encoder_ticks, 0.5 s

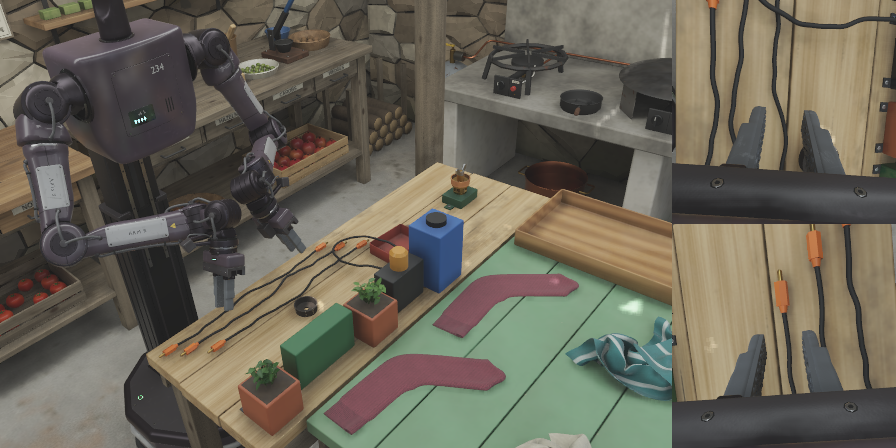R joints 29 24 -73 99 45 -107 116, 439 -118 87, 25 -38 -89, -96 5 -28, 30. L joints 12 23 -45 109 -9 -102 144, 440 121 111, 30 33 -89, 95 -4 30, 30. Torso joints 829. Base. Camera 1421 -724 1014, -59 60 -55, 74 67 -7
2377,2322,1212,3178,2566,832,3373,30,2186,2306,1534,3288,1940,882,3688,30,829,0,0,2048

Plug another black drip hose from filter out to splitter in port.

2383,2325,1200,3187,2561,838,3375,30,2206,2296,1517,3266,1940,859,3700,30,829,0,-15,2048
